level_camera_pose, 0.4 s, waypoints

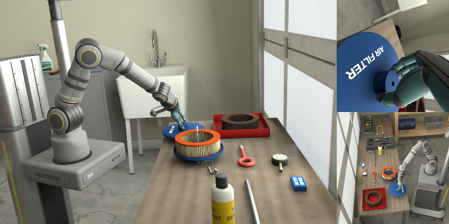R 27 438 1315, 40 91 -4, 9 0 100, 36, tips 14 14 104, 18 64 105, 3 61 105. Base. Camera 495, -2 27 96, 100 8 0
R507610579540591496509500600036t500500500i500500500m500500500 B500500500

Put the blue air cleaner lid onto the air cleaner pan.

R509581569540591496510500600021t500521495i500486497m500493498
